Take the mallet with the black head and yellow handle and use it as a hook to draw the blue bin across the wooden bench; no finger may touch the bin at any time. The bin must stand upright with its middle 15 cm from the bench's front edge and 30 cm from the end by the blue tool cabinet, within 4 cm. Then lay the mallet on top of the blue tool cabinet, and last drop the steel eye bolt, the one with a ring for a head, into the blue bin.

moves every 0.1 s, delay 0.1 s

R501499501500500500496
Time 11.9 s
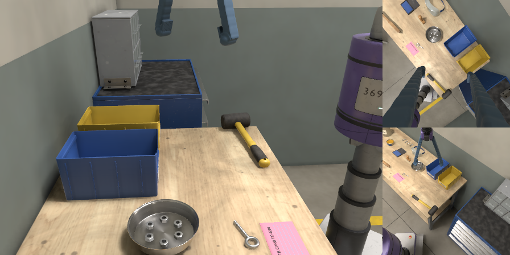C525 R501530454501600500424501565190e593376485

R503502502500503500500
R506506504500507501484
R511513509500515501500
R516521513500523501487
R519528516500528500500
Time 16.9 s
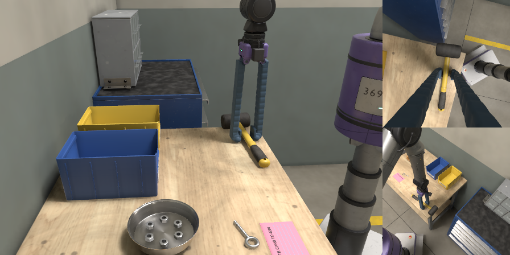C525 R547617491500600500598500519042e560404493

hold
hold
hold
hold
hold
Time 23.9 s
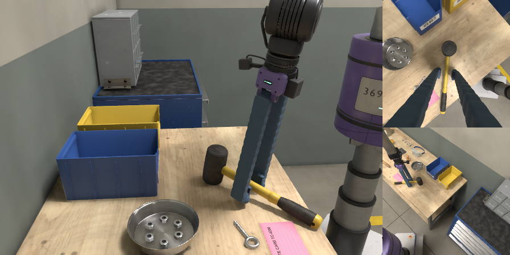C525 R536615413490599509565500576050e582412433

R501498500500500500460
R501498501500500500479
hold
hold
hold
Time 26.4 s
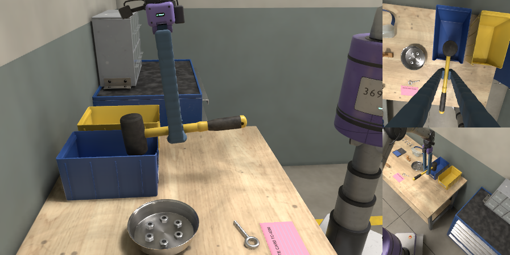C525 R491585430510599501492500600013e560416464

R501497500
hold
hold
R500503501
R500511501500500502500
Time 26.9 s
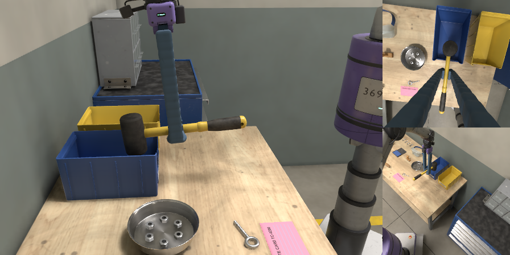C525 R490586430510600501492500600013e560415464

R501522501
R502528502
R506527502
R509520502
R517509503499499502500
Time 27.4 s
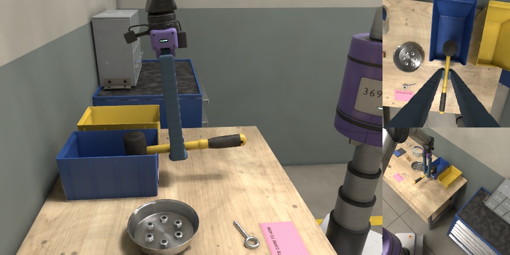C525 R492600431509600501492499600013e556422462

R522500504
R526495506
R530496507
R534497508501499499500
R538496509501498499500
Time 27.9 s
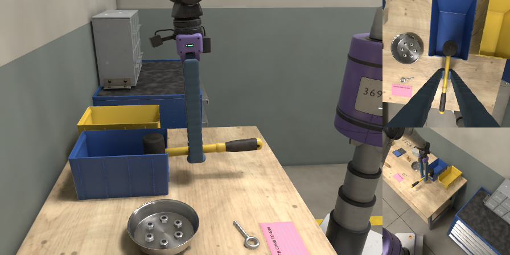C525 R505602433507600500491500600013e561415462

R539497510
R540496510500499499500
R541496510500499499500
R540497509500498499500
R541497509
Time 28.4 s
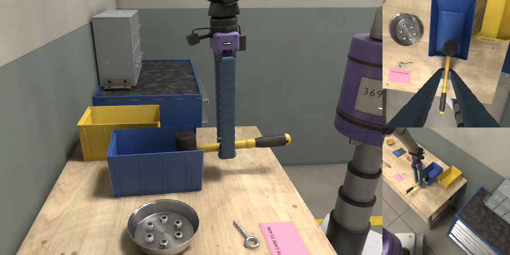C525 R526602438507600500489500599013e569405463

R541497510501499499500
R540497510501499498500
R540497510
R540497510500499499500
R540497509500498499500
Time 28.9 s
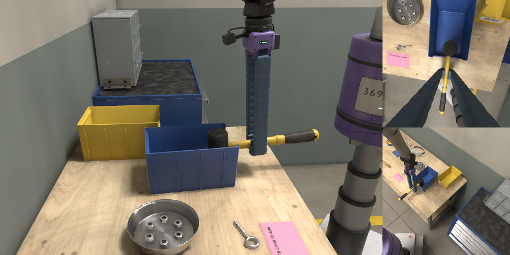C525 R547602443508600501486500599013e576397462

R542496510
R540497510501499499500
R539497509500499499500
R538497509500499499500
R528497507500499499500
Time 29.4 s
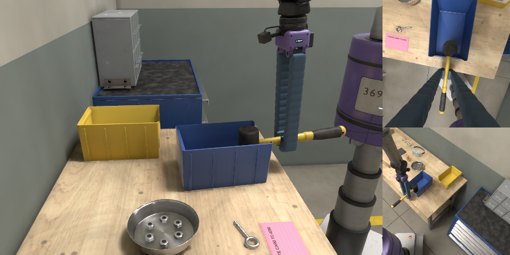C525 R569602448508600501484500599013e583392461

R518497505
R509497502
hold
hold
R497492501
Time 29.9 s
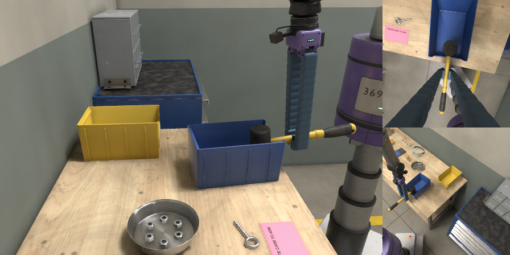C525 R576602450510600502483500599013e585390460

R493485500500499502500
R493471499
R495458499
R497447500
R499441501
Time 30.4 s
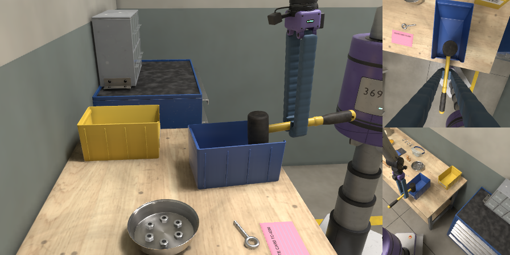C525 R573588449509600502482500598013e593383465

R499439503499501501500
R497442507499502501500
R487453522499506501500
R477467537498510501500
R472482546498513502500
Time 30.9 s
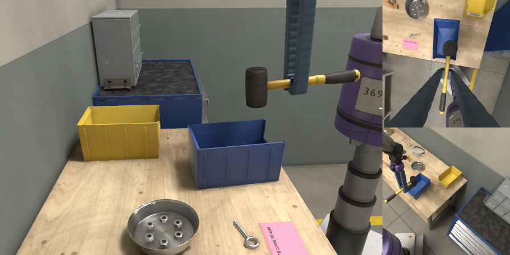C525 R569560456508600499489502599013e614366482

R470493550499514503500
R470498550500514504500
R469498552500513504500
R469498554500514504500
R469498555500515504500
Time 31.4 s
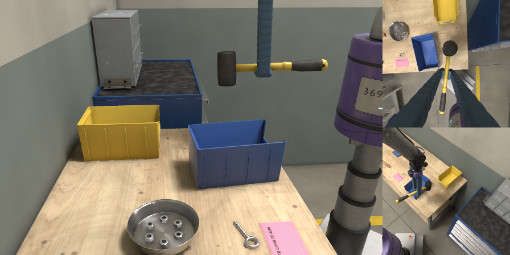C525 R552557482505599490515509598013e610364500

R468499555501515504500
R467499555501515504500
R467500555500515504500
R467500555500515505500
R467501555500515506500
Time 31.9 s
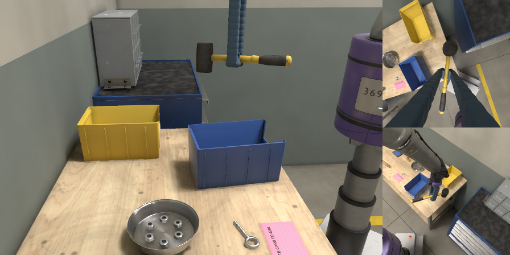C525 R534558511498599484541515590013e603367518

R468501554500515506500
R468502554499515506500
R467503555499515507500
R467504555499515508500
R467503555500515508500
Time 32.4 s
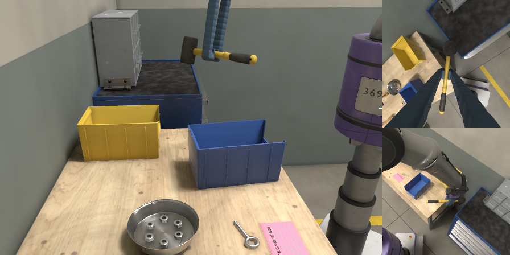C525 R516560540484597481563525574013e598373535

R468504554500515508500
R467505554499515508500
R466505554500515509500
R467505554500515510500
R468505553500515511500
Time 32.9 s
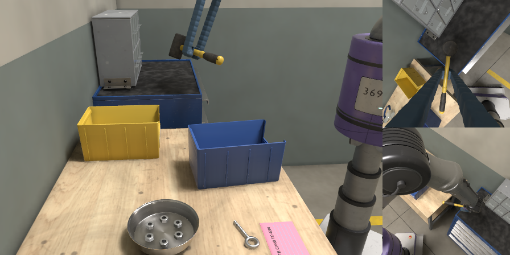C525 R498563569467593483576537553013e593381552

R467506554500515511500
R467507555501515510500
R467507554502515510500
R468506551502514510500
R470506549502514510500
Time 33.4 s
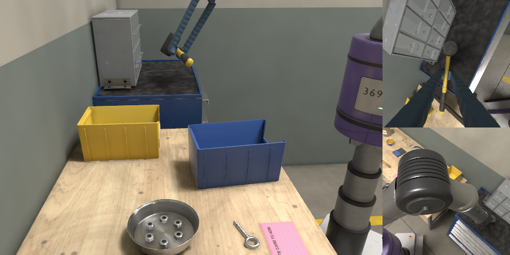C525 R480568598448585492580552531013e589390567

R472510546503513509500
R476516540503511508500
R480522533503509506500
R486531522502506504500
R492536511502504503500
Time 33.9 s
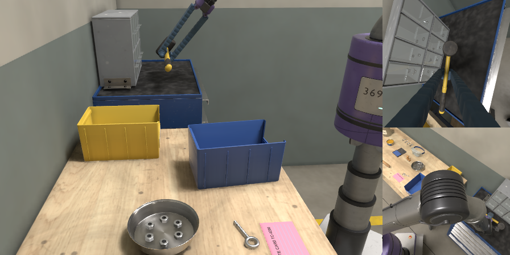C525 R466577620437577505577562517013e581403578

R496537503
R500534499
R500525498
R500517498
R501512498
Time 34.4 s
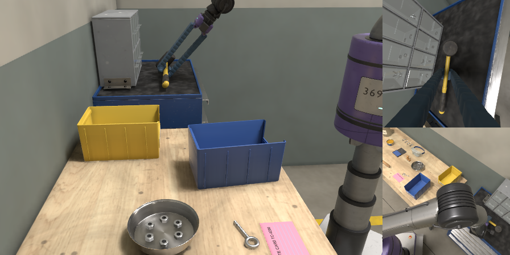C525 R465595622435576507576563515013e573418584

R501507499
R501502500
R501499500501500499500
hold
hold
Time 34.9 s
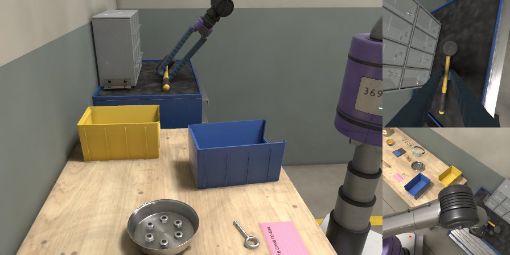C525 R465598622436577507577563515013e571421585

R500499500501500500513
hold
hold
hold
R503503500500500498500
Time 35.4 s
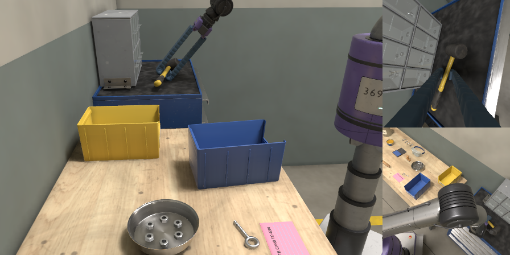C525 R464598622436577507577562515026e571420585

R506503499499500495500
R509503500499501493503
R509502502500501493500
R508501502500501493500
R508502502499501493504
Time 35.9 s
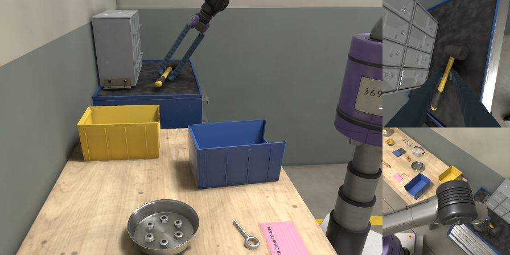C525 R467598621444583506583555513028e571419582

R506501500499500494500
R506502500500500495500
R506501502500501495504
R506500502500501495500
R505500501500500495500
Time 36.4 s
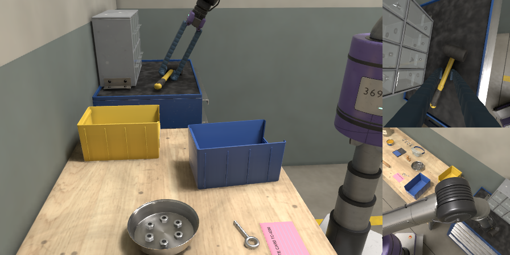C525 R470599621454589505588545511034e571418580

R505500502500501495504
R505500501499501495500
R506500501499501494500
R506500502500500495500
R504501502501500497500
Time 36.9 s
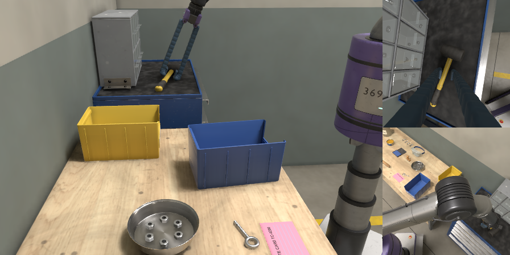C525 R473599622464593503593536509039e569418579

R502501501
hold
R501501501500500500506
R502497501
R501490501500500498514
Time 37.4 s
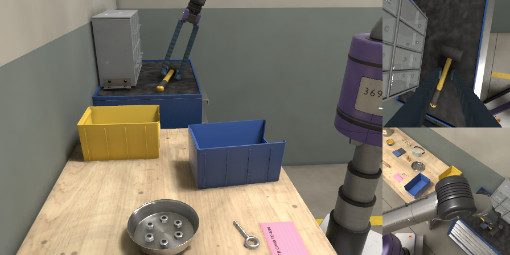C525 R474599622465594503593534510045e569418579

R500480500501500497500
R499472499501501496500
R499461499500501494500
R501451499499500492500
R504450489499496491500
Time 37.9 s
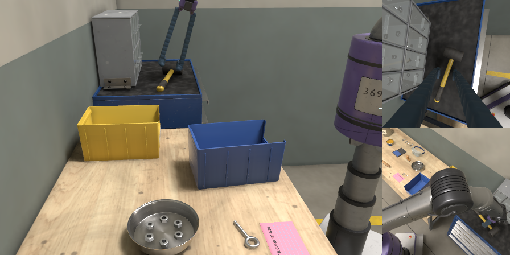C525 R474585622472596504596527509055e571412575

R507454473500489491497
R510467455500482492500
R512481442500476494497
R514493434500473495500
R515498432500472495500
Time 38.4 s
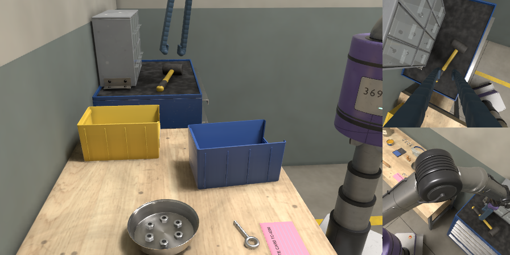C525 R479567601484599500591515538050e574401563

R515499431500472496500
R514499432499472496496
R515500432499472496500
R515499433500472496500
R515500432500472496500
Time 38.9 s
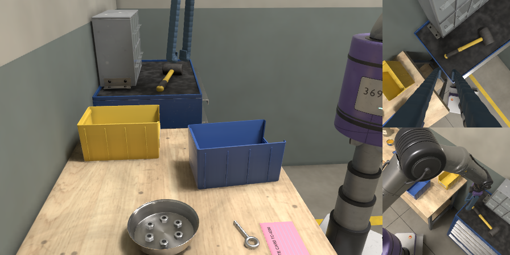C525 R487567564491600496561508579046e574393544

R515499432500472497497
R515499433500472498500
R515499433500472498500
R515499433500472498500
R515500433500472498497
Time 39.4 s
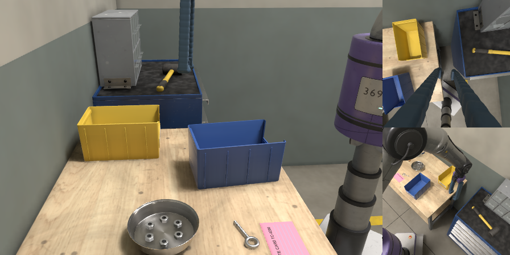C525 R495567528497600497512503599043e576387524

R515500433500472498500
R515499432500472499500
R514499433499472499500
R515499434499472499497
R515500434499473499500
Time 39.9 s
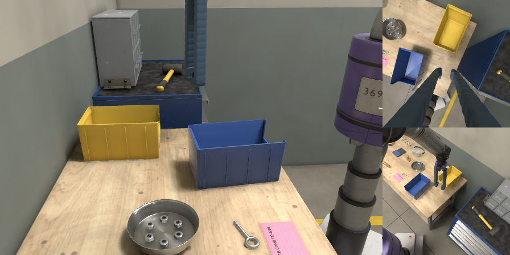C525 R503568491500600500460500592038e578384502

R515500433499473500500
R515500433498472500500
R515500433498472499497
R515501434498472499500
R515501433498473500500
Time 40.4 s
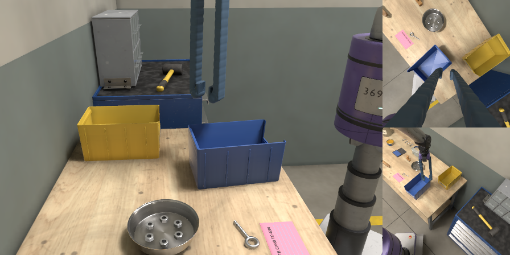C525 R512568454500600502419499559034e582385481

R515500433498473500500
R515499433498472499500
R514500433498472499500
R514501433497473499497
R516502434497473499500
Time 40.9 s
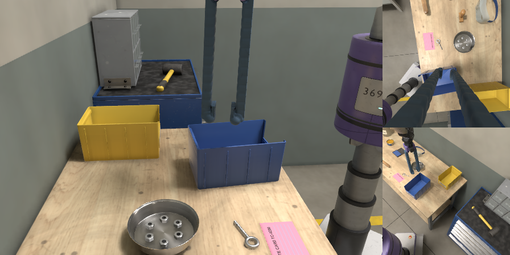C525 R520569417500600502400500510034e587389460

R515504435498473500500
R513514440498475500500
R512528448497478500500
R508541463497484500500
R504550479497491500500
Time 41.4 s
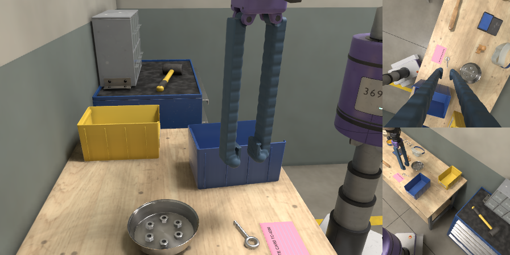C525 R527579386500600502407501464031e589400440

R503552490498496500500
R500548498
R500537501
R501523502
R500510502498500501500
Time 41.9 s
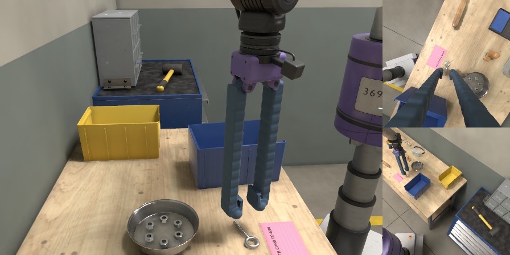C525 R528604381501600502409501459031e581417429

R500503502
hold
hold
R501499500500500500497
R501503500
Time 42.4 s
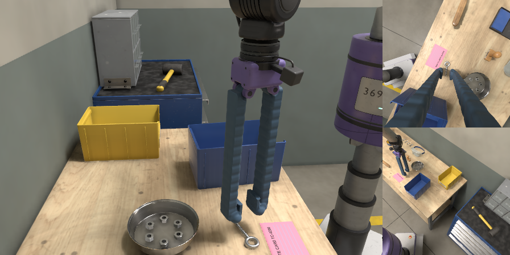C525 R528605381500600500409500459031e580418429

R501508498500499500495
R501516496500498500500
R501521496500497500500
R501520497
R501515498499499501497
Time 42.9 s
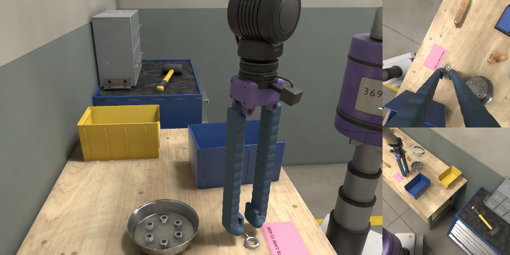C525 R528614380501600501410501456025e578424426

R501510500499499501500
R501507501
R500504501
hold
hold
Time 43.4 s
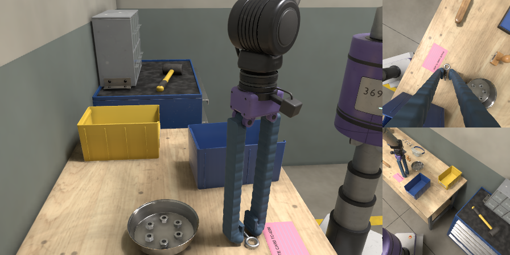C525 R528618379500600500411500455022e577427425

R500503501
R500501501500500500490
R500501501500500500490
R501501501500500501490
R500501501500500501486
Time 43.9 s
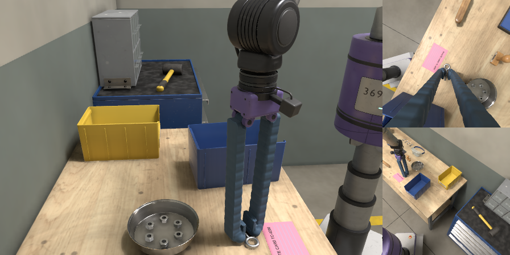C525 R528618379500600500411500455013e577427425

R500501500500500500500
hold
hold
hold
R499501506500505500500
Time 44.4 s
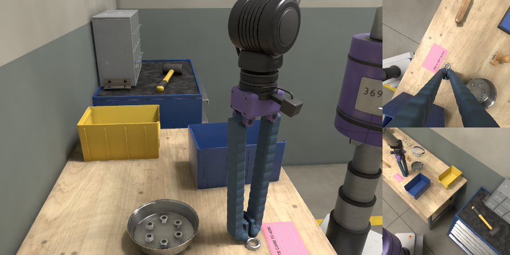C525 R528617379500600500411500455000e577427425

R498500513500511500500
R500500522500520500500
R503500527500526500500
R507500526500529500500
R511500524500530499500
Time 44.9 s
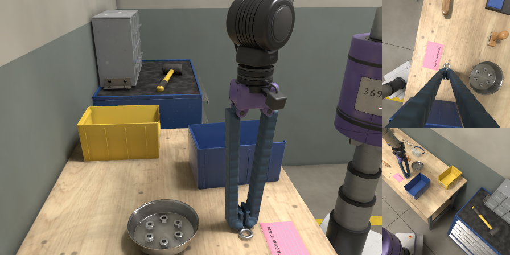C525 R528617388500600499401499486000e576424429

R516500521501530499500
R520500519501529499500
R523500516501529499500
R526500514500530499500
R528501513500530499500
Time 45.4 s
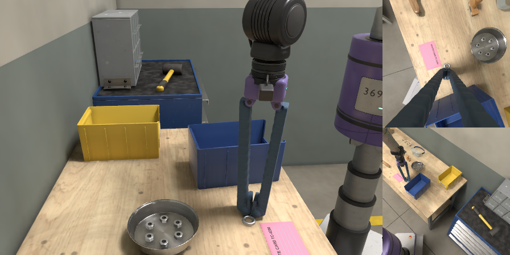C525 R537617398499600499408500540000e578418433

R531501512501530499500
R532501511501530498500
R533501511500529498500
R535501511500529498500
R535501511500530499500
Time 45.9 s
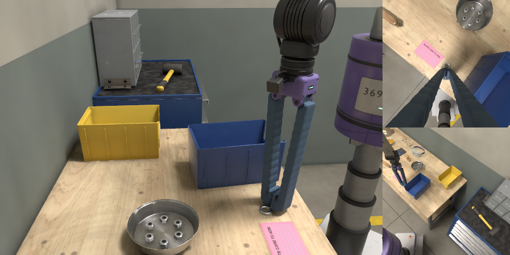C525 R553617403499600499443500582000e583412432

R534501511500530499500
R533501511500528498500
R526501509500522498500
R518501507501516499510
R510500504501509499500
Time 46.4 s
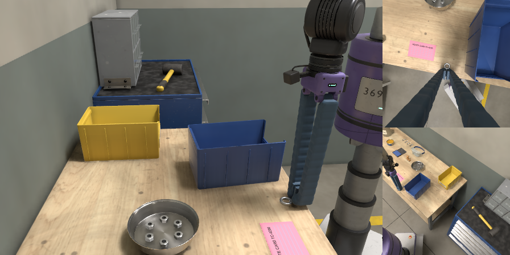C525 R568617408499600499488501599000e589408430

R504500502
hold
hold
hold
R505499500
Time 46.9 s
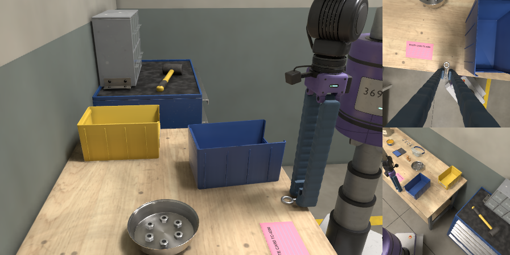C525 R569618409500600500493500600016e590408430

R511498500
R516499499
R518500499
R512503499
R507505500
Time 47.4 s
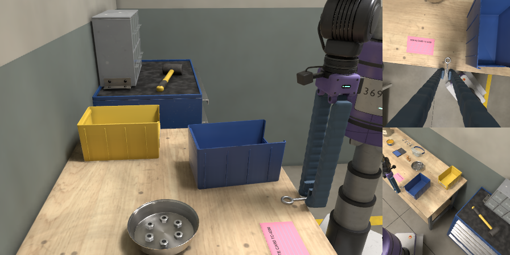C525 R576618408499600500493500600016e593407427

R503504501
hold
hold
R500498500500500500484
hold
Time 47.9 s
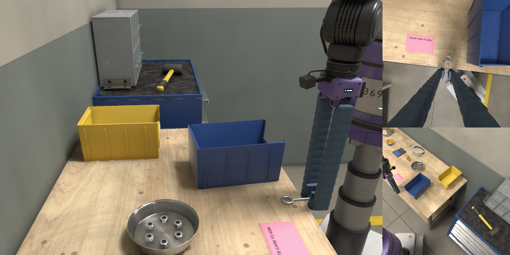C525 R577620408500600500493500600016e593408426

hold
hold
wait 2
R501492501
R500483501
R495470501
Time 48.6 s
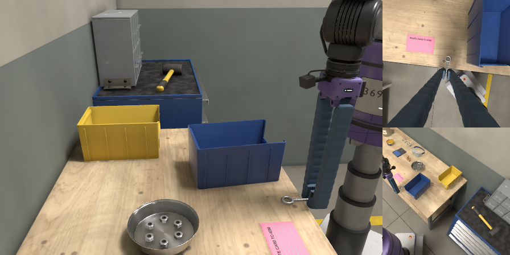C525 R577619408500600500493500600006e594408426

R489460501
R482453500
R478451499
R477450499
R477450501
